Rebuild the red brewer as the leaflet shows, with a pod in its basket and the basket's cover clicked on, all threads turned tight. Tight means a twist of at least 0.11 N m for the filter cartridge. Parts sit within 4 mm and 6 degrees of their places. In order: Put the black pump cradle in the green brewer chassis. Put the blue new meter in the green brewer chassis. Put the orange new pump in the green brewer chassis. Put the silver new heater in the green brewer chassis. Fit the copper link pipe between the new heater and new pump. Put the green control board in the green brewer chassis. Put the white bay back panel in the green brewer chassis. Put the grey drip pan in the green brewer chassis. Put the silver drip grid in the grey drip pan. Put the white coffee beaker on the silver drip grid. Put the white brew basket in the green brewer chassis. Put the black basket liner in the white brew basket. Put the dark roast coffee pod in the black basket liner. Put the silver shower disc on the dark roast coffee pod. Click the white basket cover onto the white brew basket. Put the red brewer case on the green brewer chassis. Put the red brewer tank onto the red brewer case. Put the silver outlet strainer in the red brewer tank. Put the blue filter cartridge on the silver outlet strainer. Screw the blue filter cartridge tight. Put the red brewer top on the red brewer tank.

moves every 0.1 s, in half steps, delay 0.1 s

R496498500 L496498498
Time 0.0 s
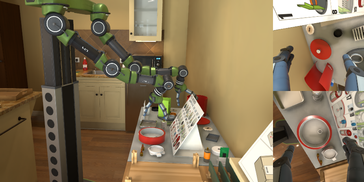C514 R529628595500600500591500459126t500425646i512574647m488574647e462549579 L596622662548588497420545540126t500575645i512426647m488426647e496560666

R500498500499500497500
R507500499501502494500
R517502502501504489500
R524504501501506485500
R527498500503508481500
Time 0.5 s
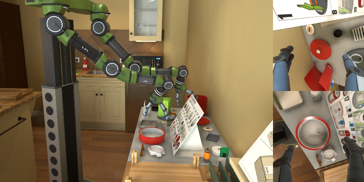C514 R531628595502600500591498458126t500425646i512574647m488574647e462549579 L595622661548588496420545540126t500575645i512426647m488426647e497560666

R521488497504512479500
R523466489508518475500 L496496500
R530440481512524472500
R543416473514530471500
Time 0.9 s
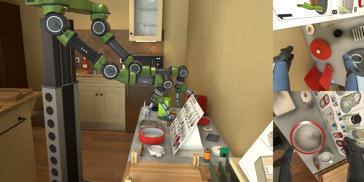C514 R537626595516599502586487451126t500425646i512574647m488574647e456555577 L596622662548588496420545540126t500575645i512426647m488426647e496560666

R557398468517532475500
R565386464519532480500
R570380464520530488500
R573380463518526491500
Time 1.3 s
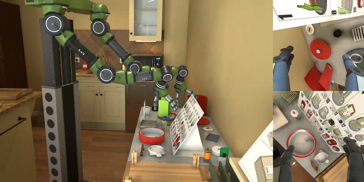C514 R545612590529596506575482437126t500425646i512574647m488574647e456556574 L595622662548588496420545540126t500575645i512426647m488426647e496560666

R573380463516522495500
R574386461514522494500
R576396460514526489500
R577422458514532482500
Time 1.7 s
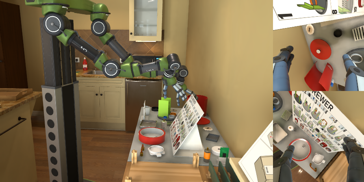C514 R558592584534594511565486425126t500425646i512574647m488574647e464546569 L596622662548588496420545540126t500575645i512426647m488426647e496560666

R580452458514536478500
R580478458511538474500
R582492458510538471500
R581498460508536471500
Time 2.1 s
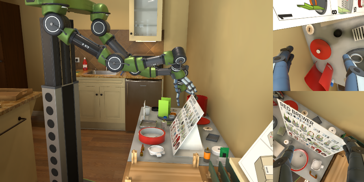C514 R572582578545589510548486413126t500425646i512574647m488574647e469539565 L595622662548588496420545540126t500575645i512426647m488426647e496560666

R578498461506536470500
R565500468504530475500
R548500475501524480500
R529498483500514487500
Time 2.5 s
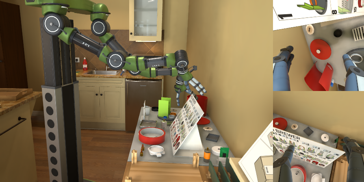C514 R588582571561579502525484404126t500425646i512574647m488574647e472534562 L595622662548588496420545540126t500575645i512426647m488426647e496560666

hold
hold
hold
hold
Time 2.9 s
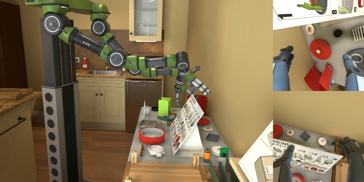C514 R591582569564577499520483403126t500425646i512574647m488574647e472534562 L595622662548588496420545540126t500575645i512426647m488426647e496560666

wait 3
R494498499
R491498500
R489496499
hold
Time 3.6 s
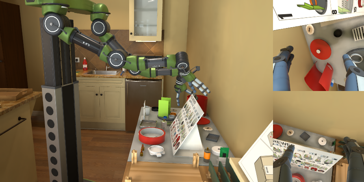C514 R591582569564577499520483404126t500425646i512574647m488574647e472534562 L595622662548588496420545540126t500575645i512426647m488426647e496560666

hold
hold
R485484495502504501500t500501500i500499500m500499500 L493498505502502501500t500498500i500502500m500502500
R471468486502508505500t500510500i500490500m500490500 L488500514503504504500t500490500i500510500m500510500
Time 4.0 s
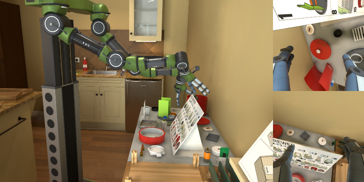C514 R590582569564577499520483403126t500425646i512574647m488574647e471535562 L595622662548588496420545540126t500575645i512426647m488426647e496560666

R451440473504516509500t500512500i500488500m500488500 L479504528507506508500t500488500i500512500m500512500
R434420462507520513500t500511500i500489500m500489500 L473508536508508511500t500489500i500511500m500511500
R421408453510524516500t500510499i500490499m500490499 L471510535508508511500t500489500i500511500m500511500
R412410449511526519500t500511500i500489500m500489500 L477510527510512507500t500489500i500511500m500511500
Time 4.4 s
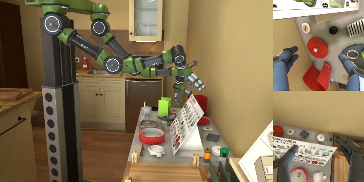C514 R581570564559581496510487401103t500439646i512559647m488559647e466543561 L592624667543590498420539545103t500561646i512441647m488441647e495561668

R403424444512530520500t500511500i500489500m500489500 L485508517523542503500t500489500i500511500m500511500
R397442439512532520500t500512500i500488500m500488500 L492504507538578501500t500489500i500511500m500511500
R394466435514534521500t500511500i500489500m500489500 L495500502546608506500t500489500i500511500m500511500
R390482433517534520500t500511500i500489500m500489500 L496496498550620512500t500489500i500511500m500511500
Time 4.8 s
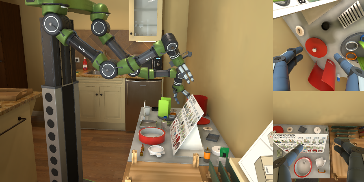C514 R567560556550586492496493400079t500451646i512547647m488547647e462548558 L591625669541591499435530570080t500549646i512452647m488452647e493563667

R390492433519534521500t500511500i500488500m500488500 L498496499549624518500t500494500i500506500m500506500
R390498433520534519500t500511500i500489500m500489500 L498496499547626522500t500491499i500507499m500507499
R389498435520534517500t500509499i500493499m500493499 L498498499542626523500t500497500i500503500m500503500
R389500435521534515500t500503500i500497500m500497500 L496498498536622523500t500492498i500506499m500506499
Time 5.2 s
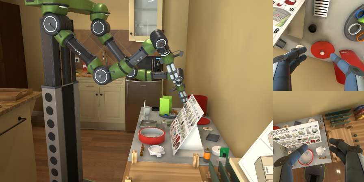C514 R547559543538592493475504403051t500466646i512533647m488533647e452557552 L591625669528596498507500600058t500538645i512462646m488462646e488567665

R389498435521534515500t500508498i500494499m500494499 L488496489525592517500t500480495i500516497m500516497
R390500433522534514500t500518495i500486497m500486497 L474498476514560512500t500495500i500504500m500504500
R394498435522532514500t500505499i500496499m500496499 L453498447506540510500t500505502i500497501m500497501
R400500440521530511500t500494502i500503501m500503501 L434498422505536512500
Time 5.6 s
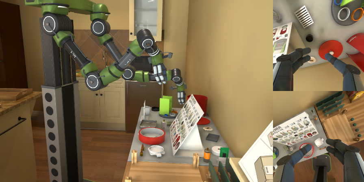C514 R531559534531595498458512410031t500477643i512525645m488525645e445561548 L588625667519598499547492588039t500527644i512471645m488471645e484569665

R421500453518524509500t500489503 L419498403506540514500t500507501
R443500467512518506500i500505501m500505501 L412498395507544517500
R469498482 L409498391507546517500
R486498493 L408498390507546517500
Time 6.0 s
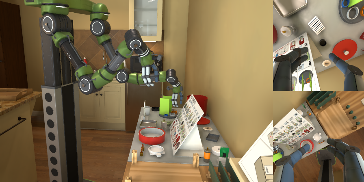C514 R518559526527596504445518418046t500468645i512531646m488531646e437565543 L573625648509600500569494572055t500537646i512465647m488465647e473575661

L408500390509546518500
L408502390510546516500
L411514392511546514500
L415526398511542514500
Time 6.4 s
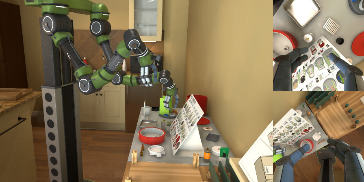C514 R518559526526596504445518419046t500468645i512531646m488531646e437565543 L560625632501600503584497553055t500537646i512464647m488464647e467577658

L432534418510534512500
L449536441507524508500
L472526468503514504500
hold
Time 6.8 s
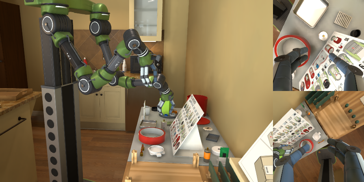C514 R517559526526596504445518419046t500468645i512531646m488531646e437565543 L549630619497599510593500536055t500537646i512464647m488464647e462578655

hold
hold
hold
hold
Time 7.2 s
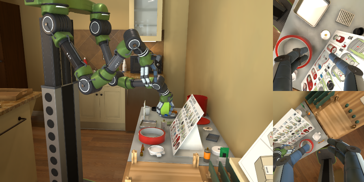C514 R518559526526596504445518419046t500468645i512531646m488531646e437565543 L548632618496600509594500535055t500537646i512464647m488464647e461578655

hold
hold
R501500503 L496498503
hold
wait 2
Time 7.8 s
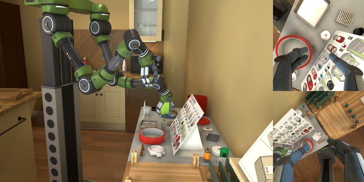C514 R518559526526596504445518419046t500468645i512531646m488531646e437565543 L548632618497600509594500535055t500537646i512464647m488464647e461578655

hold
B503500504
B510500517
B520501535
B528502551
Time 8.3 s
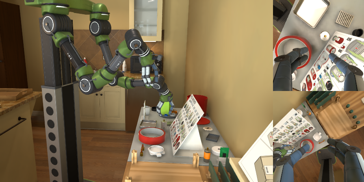C514 R520559528527596504446518418046t500468645i512531646m488531646e441565543 L549631621497600509593500537055t500537646i512464647m488464647e462578655

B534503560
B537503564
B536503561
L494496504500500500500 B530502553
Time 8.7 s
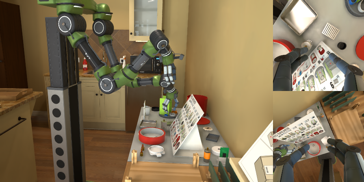C514 R550560546525596509461518410046t500468645i512531646m488531646e468565548 L563632642495599509586500552055t500537646i512464647m488464647e470578662

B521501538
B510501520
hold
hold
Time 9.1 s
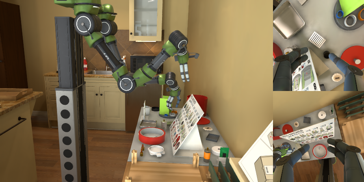C514 R568560562524597511472518406046t500468645i512531646m488531646e485566554 L569632659493599508579501561055t500537646i512464647m488464647e474578668

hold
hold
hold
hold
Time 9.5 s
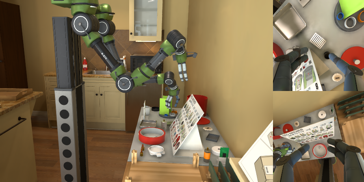C514 R566559562524596511472518406046t500468645i512531646m488531646e485565554 L568631659494599508579500561055t500537646i512464647m488464647e474578668

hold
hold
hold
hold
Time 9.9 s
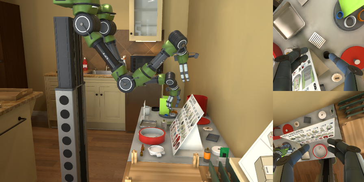C514 R568559562524596511472518406046t500468645i512531646m488531646e485565554 L569632659494599508579500561055t500537646i512464647m488464647e475578668

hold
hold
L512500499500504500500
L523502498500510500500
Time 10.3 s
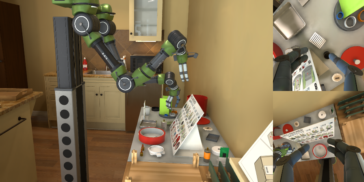C514 R567559562524596511472518406046t500468645i512531646m488531646e485565554 L568632659494599508579500561055t500537646i512464647m488464647e475578668

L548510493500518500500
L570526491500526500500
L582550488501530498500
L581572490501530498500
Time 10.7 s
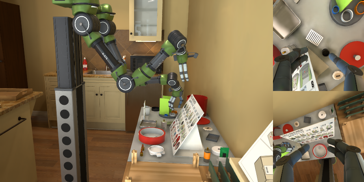C514 R567559562524596511472518406046t500468645i512531646m488531646e485565554 L577634658494599509585501552055t500537646i512464647m488464647e483574666

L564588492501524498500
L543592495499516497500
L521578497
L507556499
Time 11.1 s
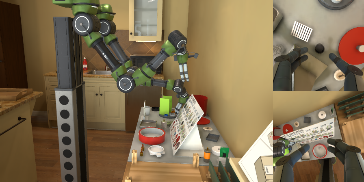C514 R568559562524596511472518406046t500468645i512531646m488531646e485565554 L588649656495599510591500541055t500537646i512464647m488464647e494568664

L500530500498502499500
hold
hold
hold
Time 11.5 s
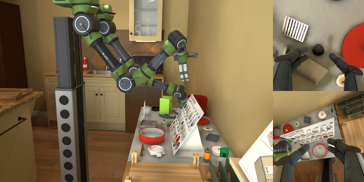C514 R567559562524596511472518406046t500468645i512531646m488531646e485565554 L589655656495599510592500540055t500537646i512464647m488464647e497566664

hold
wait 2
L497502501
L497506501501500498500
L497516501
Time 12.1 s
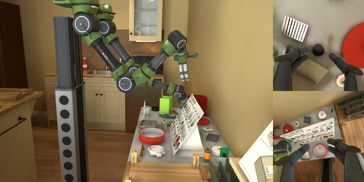C514 R567559562524596511472518406046t500468645i512531646m488531646e485565554 L589655656496599509592500540055t500537646i512464647m488464647e497566664

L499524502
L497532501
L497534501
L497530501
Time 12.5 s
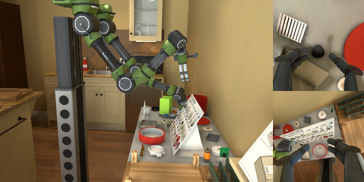C514 R567559562524596511472518406046t500468645i512531646m488531646e485565554 L589660656496599510592500540055t500537646i512464647m488464647e501563663

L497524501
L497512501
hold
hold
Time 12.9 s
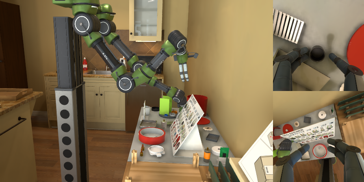C514 R567559562524596511472518406046t500468645i512531646m488531646e485565554 L589664656496599509592500540055t500537646i512464647m488464647e505559662

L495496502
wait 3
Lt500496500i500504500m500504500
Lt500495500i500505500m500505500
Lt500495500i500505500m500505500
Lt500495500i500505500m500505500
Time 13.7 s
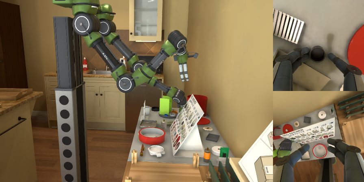C514 R567559562524596511472518406046t500468645i512531646m488531646e485565554 L589664656496599510592500540049t500533646i512468647m488468647e505559662

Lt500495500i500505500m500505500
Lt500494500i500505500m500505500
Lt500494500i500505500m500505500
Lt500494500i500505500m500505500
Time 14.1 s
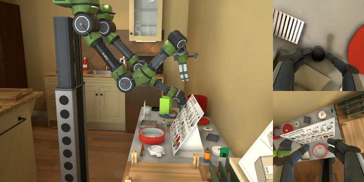C514 R567559562524596511472518406046t500468645i512531646m488531646e485565554 L589664656496599510592500540037t500527646i512473647m488473647e505559662

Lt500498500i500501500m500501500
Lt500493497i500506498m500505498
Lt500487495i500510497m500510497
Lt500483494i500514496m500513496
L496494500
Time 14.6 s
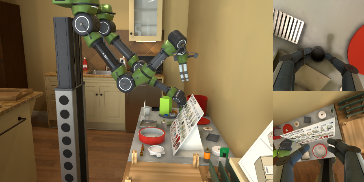C514 R567559562524596511472518406046t500468645i512531646m488531646e485565554 L589664656496599510592500540034t500525645i512474647m488474646e505559662

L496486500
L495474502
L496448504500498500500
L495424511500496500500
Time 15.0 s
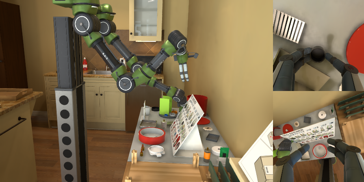C514 R567559562524596511472518406046t500468645i512531646m488531646e485565554 L589660656496599510592500540034t500525645i512474647m488474646e501563663

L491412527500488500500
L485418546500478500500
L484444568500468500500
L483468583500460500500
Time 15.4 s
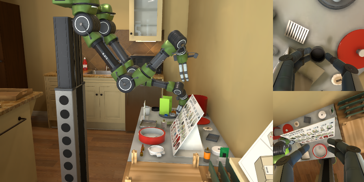C514 R567559562524596511472518406046t500468645i512531646m488531646e485565554 L588648661496599509588499547034t500525645i512474647m488474646e494569665

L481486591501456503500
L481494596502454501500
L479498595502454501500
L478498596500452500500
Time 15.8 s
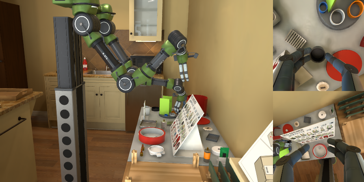C514 R567559562524596511472518406046t500468645i512531646m488531646e485565554 L585646678493599508571499570034t500525645i512474647m488474646e492570671

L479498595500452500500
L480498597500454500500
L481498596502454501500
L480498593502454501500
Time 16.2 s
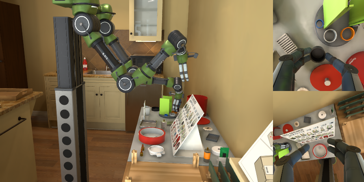C514 R567559562524596511472518406046t500468645i512531646m488531646e485565554 L582646692492599505553500585034t500525645i512474647m488474646e493570675

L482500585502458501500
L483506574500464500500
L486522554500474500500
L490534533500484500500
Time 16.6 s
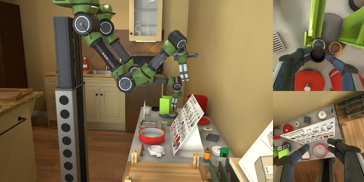C514 R567559562524596511472518406046t500468645i512531646m488531646e485565554 L579648707490599503530500595034t500525645i512474647m488474646e496568682

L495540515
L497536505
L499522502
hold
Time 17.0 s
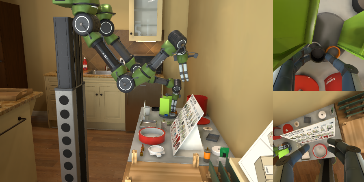C514 R567559562524596511472518406046t500468645i512531646m488531646e485565554 L579653709490599503527500596034t500525645i512474647m488474646e499566683

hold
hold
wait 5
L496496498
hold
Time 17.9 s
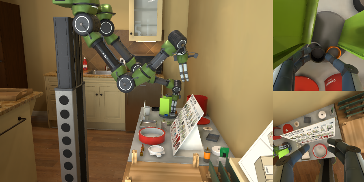C514 R567559562524596511472518406046t500468645i512531646m488531646e485565554 L579654709490599503527500596034t500525645i512474647m488474646e500565683

hold
hold
L500496513
L506492528
L512488551499498497500
